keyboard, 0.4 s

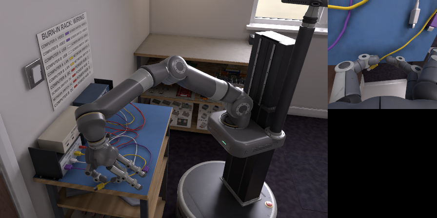R -182 743 686, 14 99 -2, 98 -14 -17, 14, tips 0 -20 158, 30 124 157, 0 18 160, -30 124 157. Base. Camera 756, 1 52 85, 100 -3 0

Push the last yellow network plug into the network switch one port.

> a6 r38 s24 i1 j5
